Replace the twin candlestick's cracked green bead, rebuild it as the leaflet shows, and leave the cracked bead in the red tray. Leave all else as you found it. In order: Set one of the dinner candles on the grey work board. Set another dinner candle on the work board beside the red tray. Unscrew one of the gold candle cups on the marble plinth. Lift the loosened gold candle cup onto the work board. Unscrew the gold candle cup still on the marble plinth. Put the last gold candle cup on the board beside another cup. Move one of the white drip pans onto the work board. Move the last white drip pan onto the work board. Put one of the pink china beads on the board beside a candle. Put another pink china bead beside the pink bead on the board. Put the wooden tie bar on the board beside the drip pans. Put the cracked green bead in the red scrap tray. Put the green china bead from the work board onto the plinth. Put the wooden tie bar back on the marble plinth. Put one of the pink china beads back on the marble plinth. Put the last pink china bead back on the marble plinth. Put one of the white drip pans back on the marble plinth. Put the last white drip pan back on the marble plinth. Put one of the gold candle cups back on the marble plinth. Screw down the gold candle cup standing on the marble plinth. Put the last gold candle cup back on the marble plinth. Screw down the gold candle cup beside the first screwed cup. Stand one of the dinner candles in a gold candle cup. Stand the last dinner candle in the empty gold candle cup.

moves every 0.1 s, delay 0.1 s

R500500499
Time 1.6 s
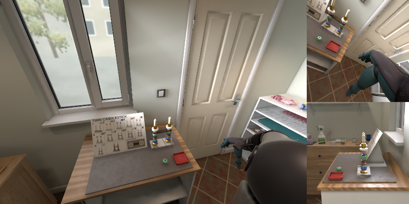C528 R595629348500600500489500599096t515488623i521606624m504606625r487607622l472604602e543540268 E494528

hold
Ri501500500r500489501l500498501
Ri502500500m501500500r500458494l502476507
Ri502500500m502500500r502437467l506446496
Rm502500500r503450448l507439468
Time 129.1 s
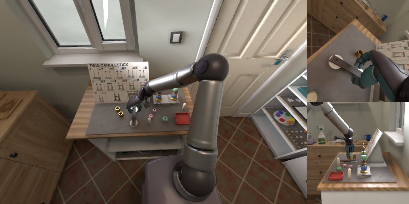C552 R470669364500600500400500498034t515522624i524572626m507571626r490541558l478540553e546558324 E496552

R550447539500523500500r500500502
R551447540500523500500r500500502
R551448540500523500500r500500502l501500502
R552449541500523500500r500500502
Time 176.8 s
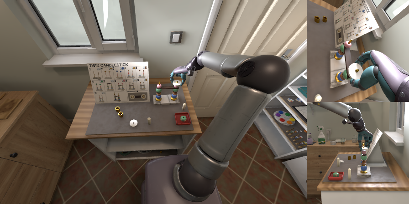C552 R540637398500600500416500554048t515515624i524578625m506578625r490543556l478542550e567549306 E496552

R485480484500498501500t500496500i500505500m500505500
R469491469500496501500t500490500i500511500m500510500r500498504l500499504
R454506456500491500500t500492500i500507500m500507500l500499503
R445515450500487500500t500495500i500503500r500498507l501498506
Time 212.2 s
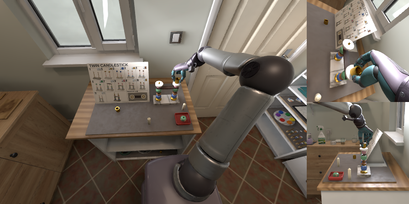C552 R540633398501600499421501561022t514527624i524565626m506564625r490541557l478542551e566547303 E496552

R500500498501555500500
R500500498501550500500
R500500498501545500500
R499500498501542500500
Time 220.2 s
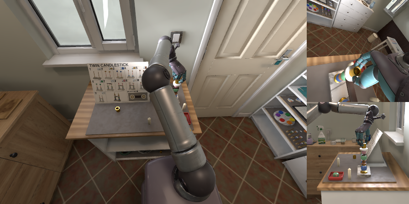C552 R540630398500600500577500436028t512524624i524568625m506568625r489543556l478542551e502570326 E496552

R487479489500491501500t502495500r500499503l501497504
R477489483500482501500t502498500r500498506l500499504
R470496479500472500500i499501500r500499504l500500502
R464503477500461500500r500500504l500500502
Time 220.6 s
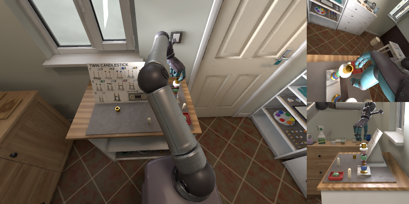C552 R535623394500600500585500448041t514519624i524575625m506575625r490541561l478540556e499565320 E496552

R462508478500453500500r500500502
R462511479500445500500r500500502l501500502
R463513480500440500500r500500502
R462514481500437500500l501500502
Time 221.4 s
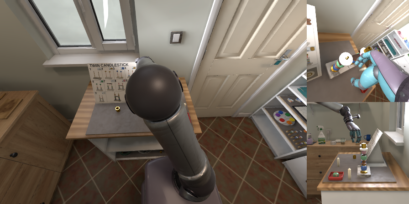C552 R508632382500600499571500570041t515519624i523575625m506575625r490540566l479540559e500540284 E496552

R462516486501438501500
R467514488500445501500
R472512491500453501500
R475511493501458501500
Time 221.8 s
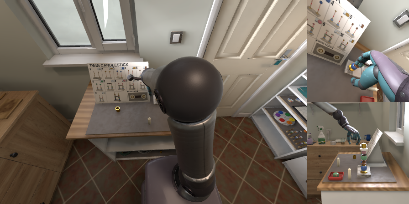C552 R495638377501600499507501600041t515519624i523575625m506575625r490540566l478539560e513534280 E496552

R476511494501460501500e534500522
R478510495500461501500e536503527
R477510495500461501500e537506531
R476511496500459502500e540511538
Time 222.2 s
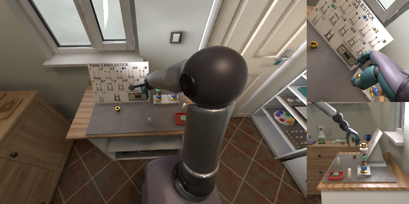C552 R486642375502600500460501591041t515519624i523575625m506575625r490540566l478539560e524534286 E496552

R474512496500456502500
R471513496499452502500
R467514496499447503500
R464516496499445503500
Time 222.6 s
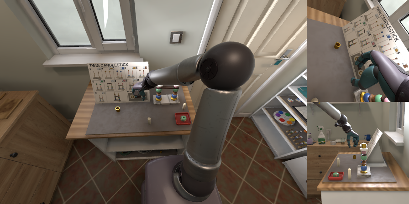C552 R476647373503600500418502557041t515519624i523575625m506575625r490540566l478539560e537539300 E496552

R463517497499447503500
R462519497499453502500
R462520497499462501500
R461521497500472501500
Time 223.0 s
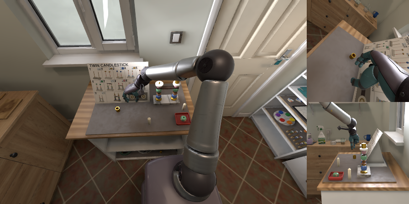C552 R463653371501600500400501500041t515519624i523575625m506575625r490540566l478539560e544553320 E496552

R461521498500483501500
R461521499500491501500
R462522501
R463522502
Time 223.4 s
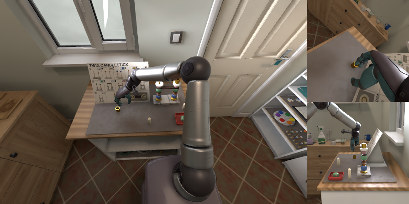C552 R449661371500600500402500479041t515519624i523575625m506575625r490540566l478539560e536564330 E496552

R465522503
R469521503
R476518503
R485514502
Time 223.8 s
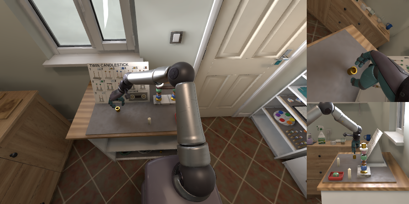C552 R437669372500600500402500479041t515519624i523575625m506575625r490540566l478539560e526572335 E496552

R493508501
hold
hold
hold
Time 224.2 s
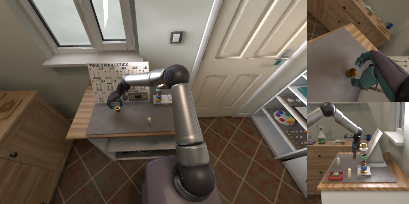C552 R434672373500600500402500479041t515519624i523575625m506575625r490540566l478539560e522576337 E496552

hold
hold
R502498499
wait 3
R502504499
R502510499
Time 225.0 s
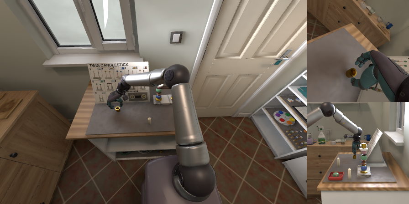C552 R434672373500600500402500479041t515519624i523575625m506575625r490540566l478539560e523576337 E496552

R502516499
R502518499
R502515499
R501510498t500506500i500495500m500494500
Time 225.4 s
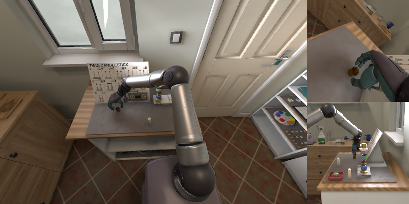C552 R435676373500600500402500479041t515519624i523575625m506575625r490540566l478539560e522579338 E496552

R501504499t500512500i500489500m500488500
R501502499t500511500i500489500
Rt501503500i500499500m500499500l501500499
Rt501508498i499498499m500498498r500501498l501501498
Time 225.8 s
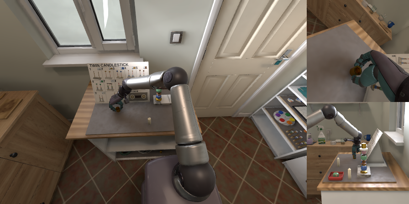C552 R435679373500600500402500479025t515526625i524567625m506566626r490540566l478539560e522580339 E496552

Rt502517495i499494498m500494497r500500497l501500497
Rt502520493i499491497m500491496r500500497l501500497
Rr500500497l501500497
Rt501520494i499488497m499489496r500500497
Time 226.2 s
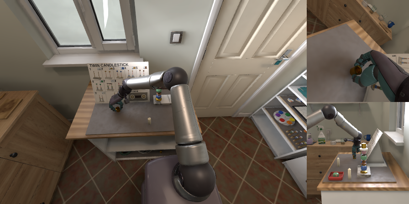C552 R435679373500600500402500479023t515529624i524567625m506566625r490540564l479539557e522580339 E496552

R501497499r500500497l500500498
R501494499r500500497l500500498
R501488499
R501480499i498490497r500501497l500501498
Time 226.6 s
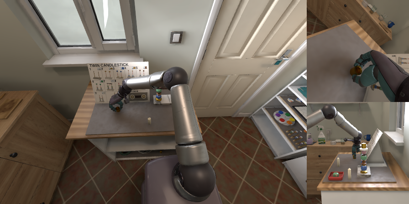C552 R435679373500600500402500479022t514529624i524566625m505565624r490540560l479540554e522580339 E496552

R507471501500499500500
R519464505500498500500
R534460510500496500500m501491497r500501499l500501499
R547457514500492500500
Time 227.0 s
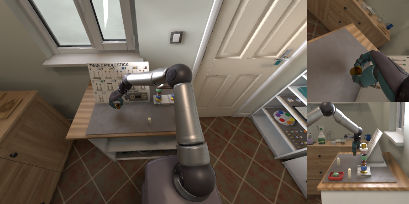C552 R438669374500600500403500477022t514529624i524566625m505565624r490541557l478540552e525575337 E496552

R555455516500489500500e531482491
R559455517500487500500r500501499l500501499
R560456518500486500500
R560457518499486500500
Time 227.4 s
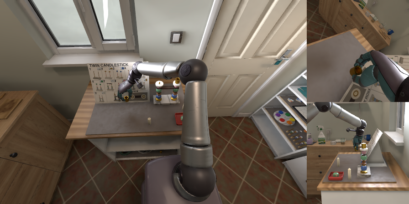C552 R457654380500600501406500465022t514529624i524566625m507566625r490542556l478542551e535568333 E496552

R561457518499486499500
R562458518499486499500
R563459519500486500500
R563460519500485500500
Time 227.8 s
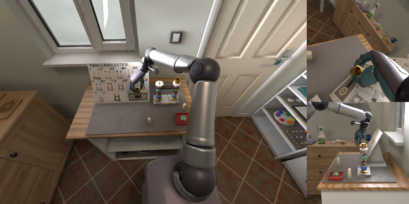C552 R477640386500600500413500450022t514529624i524566625m507566625r490542556l478542551e544566331 E496552

R564462519500486500500
R565465519500487499500t503521493r499501500
R561475518500489499500
R551489515499492499500
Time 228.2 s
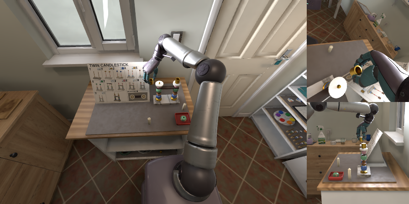C552 R499627393500600501422500437022t514529624i524566625m507566625r490543556l478542551e549567331 E496552

R536499510499495499500
R519503505
R507501501
R502500499500499500500
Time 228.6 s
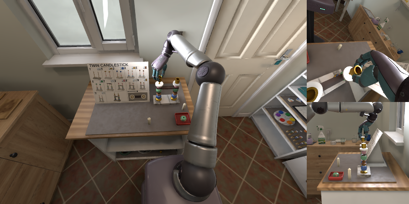C552 R510626396500600500426500432022t515529624i524567625m507566625r490543556l478542551e551571333 E496552

hold
R500499499
hold
R499501499
R499504499
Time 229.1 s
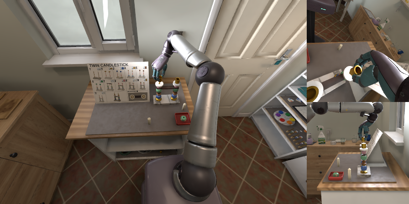C552 R510626397500600500427500432022t515529624i524567625m507566625r490543556l478542551e551572334 E496552

R499507499
R500508499
R500509499
R501508499
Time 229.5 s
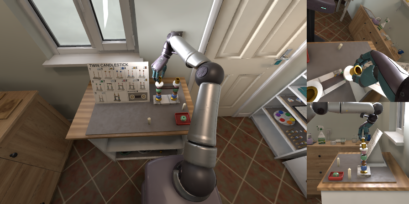C552 R510629397500600500427500432022t515529624i524567625m507566625r490543556l478542551e551572334 E496552

R501506499
R501504499
R500502498
hold
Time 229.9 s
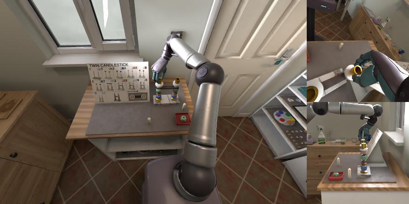C552 R510631397500600500427500432022t515529624i524567625m507566625r490543556l478542551e552573334 E496552

hold
hold
R500501499500508500500t503519494m499491497
R500501499500517500500
R500501499500531500500t503518494i498491497m499492497
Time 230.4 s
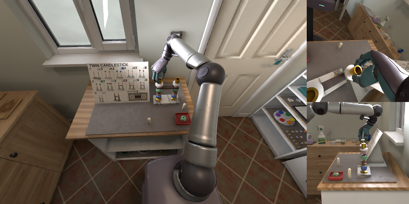C552 R510631397500600500424500435022t515529624i524566625m506565625r490543556l478542551e552573334 E496552

R500501499501543500500
R500500499501554500500t502518495i499491498m500493498
R500500499500562500500m500494498
R500500499500566501500
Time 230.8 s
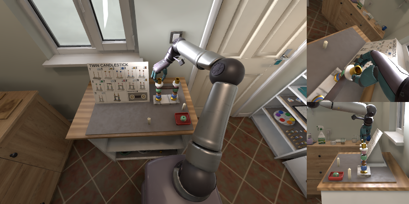C552 R510631397501600500402501481023t516528624i524566625m506565625r490543556l478542551e559563325 E496552

R500501499500568501500
R500501499501568500500
R499501499501566500500
R499501499501559500500
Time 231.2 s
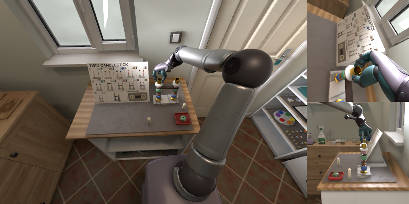C552 R510632397501600499418501558022t515527624i524565625m506564624r490543556l478542551e556546308 E496552

R499501499501552500500
R500501499501547500500
R499501500501543500500
R499501500501542499500
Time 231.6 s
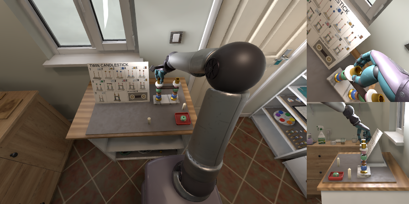C552 R510631397500600499468501595022t514527624i524565625m506564624r490543556l478542551e539537297 E496552

R499501500500541499500
R499502500500544499500
R500502500500548499500
R500501500500552498500
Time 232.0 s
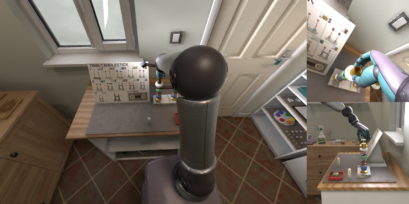C552 R510632397499600499518501598022t513528624i524565625m506565624r490543556l478542551e520537293 E496552

R500501501500558498500
R500501501500563498500
R500501501500567498500
R500501501500568498500
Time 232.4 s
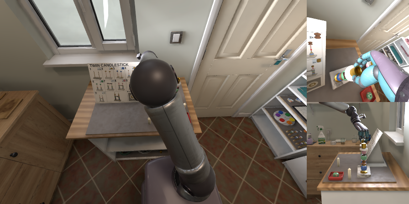C552 R510631397498600500576501565022t513527624i524565625m506565624r490543556l478542551e500544295 E496552

R500501500500568498500t506519494i498494498m500495499
R500501500499566499500
R500501500499560499500
R501502499499547500500t505513497i499495499m500496499
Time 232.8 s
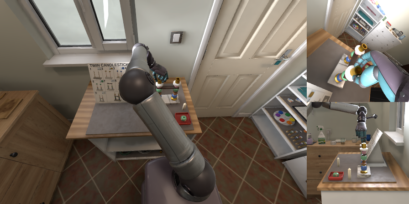C552 R510631397499600501600501490023t513528624i523566625m506565625r490543556l478542551e489560308 E496552

R501501499499515500500t501503500i500498500m500498500
R501500498499481500500t500498500i500501500m500501500
R500500498499453500500t500496500i500503500m500503500
R500499497500439499500t500496500i500505500m500504499
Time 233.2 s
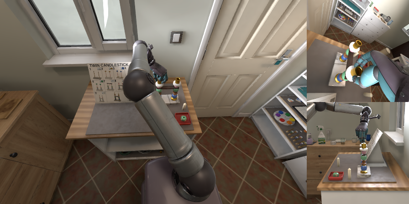C552 R510632397500600501598501479026t513526624i523566625m506567626r490543556l478542551e489566314 E496552

R500499497500432499500i500503500
R500499498500430499500t500498500r500500501l500500501
R499499498500429499500t501499500i500501500m500501500r500498503l501498503
R499499499500431500500t502499500m501501500r501497504l501497505
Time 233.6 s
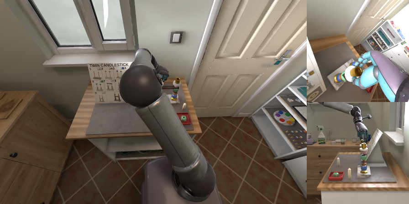C552 R511632397499600500584501554033t513522624i523570625m506571625r490543557l478542551e493551298 E496552

R499499498501437500500r500498506l500499503
R500499499501444500500i500501500l501498503
R500498499501449500500r500500504l501499503
R501497499501454500500
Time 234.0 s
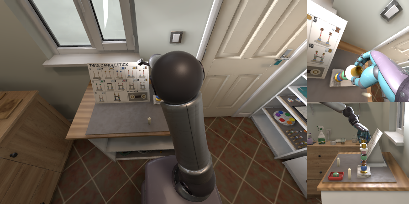C552 R510633397500600499527501596035t515522624i523571625m507571625r490540563l478539556e511539292 E496552

R501497499501457500500r500500502
R501497500501459500500r500500502l500500502
R501497500501457501500
R501497500501454501500
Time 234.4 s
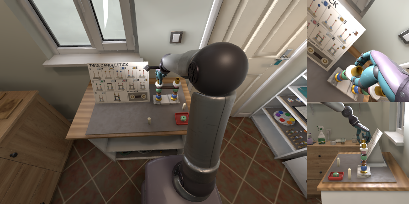C552 R510633396501600499477501597035t515522624i523572625m507571625r490540566l479539559e530536295 E496552

R501496501501452501500
R501497500501445502500
R500497500500438502500
R501497500500433502500
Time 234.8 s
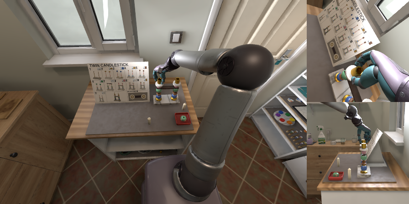C552 R509632396502600499426502568035t515522624i523572625m507571625r490540566l479539559e549541302 E496552

R502497500500430502500t500503500i500498500m500497500
R502498500500429502500t500505500i500491500m500496500
R503499500500430501500i500496500m500496500
R502499500500435501500t500499500i500496500m500496500
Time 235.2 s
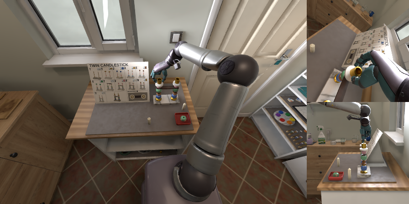C552 R509632397501600501400501492029t515524624i523566625m507568625r490540566l479539559e560556318 E496552

R501499499499443500500i500501500m500496500
R501499498499473500500t500501500m500501500
R502500498499508500500t501510498i500497499m500499499r500500498l500501499
R503499498499539500500t502517496i499493498m499495498r500500497l501500497
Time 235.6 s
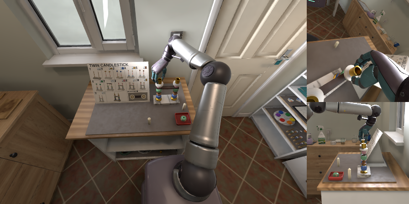C552 R509632396500600501418500443028t515524624i523567625m507566625r490540566l479539559e555570331 E496552

R502499498500557500500t502519495i499491498m499493498r500500497l501501497
R501498498500566500500r500500497
R500498498500570501500t504517496i499490498m500494498r500500497l501501498
R500499498500571501500r500500497l500500498
